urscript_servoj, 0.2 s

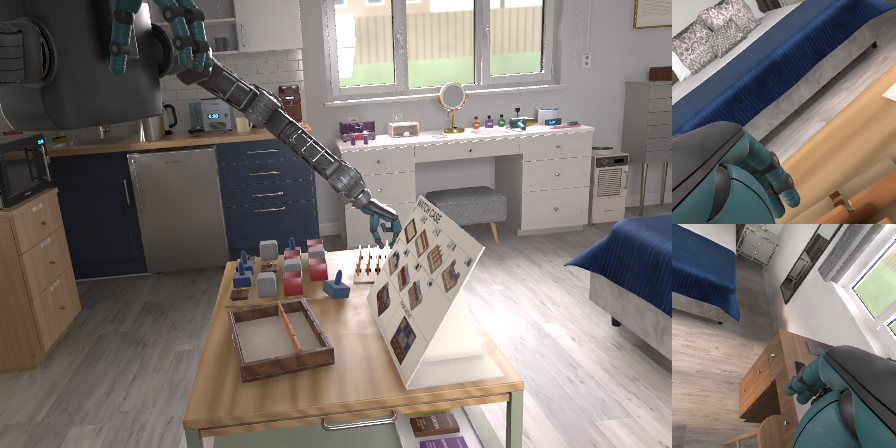R joints 77 67 -49 89 -108 83 -163, 598 -448 606, 0 0 -100, 100 0 0, 96, tips 15 -12 123, 21 106 124, 4 106 125, -13 107 122. L joints 14 60 -49 77 19 -27 68, 496 508 78, 4 0 -100, -94 -33 -4, 14, tips 15 -32 124, 24 -61 126, 6 -61 126, -10 -40 66. Torso joints 568. Base. Camera 1032 -936 590, -42 87 -28, 91 41 -7
servoj([1.3386, 1.1629, -0.8553, 1.5604, -1.8791, 1.4540, -2.8460]) # right
rq_move(0) # right
set_thumb([0.015, -0.012, 0.123]) # right
set_index([0.021, 0.106, 0.124]) # right
set_middle([0.004, 0.106, 0.125]) # right
set_ring([-0.013, 0.107, 0.122]) # right
servoj([0.2524, 1.0523, -0.8633, 1.3450, 0.3262, -0.4761, 1.1796]) # left
rq_move(219) # left
set_thumb([0.015, -0.032, 0.124]) # left
set_index([0.024, -0.061, 0.126]) # left
set_middle([0.006, -0.061, 0.126]) # left
set_ring([-0.010, -0.040, 0.066]) # left
set_torso([0.568])
set_base([0.000, 0.000, 0.0000])

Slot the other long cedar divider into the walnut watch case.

servoj([0.2531, 1.0437, -0.8635, 1.3335, 0.3223, -0.4711, 1.1781]) # left
set_thumb([0.015, -0.032, 0.125]) # left
set_index([0.024, -0.062, 0.126]) # left
set_base([0.000, 0.000, 0.0002])
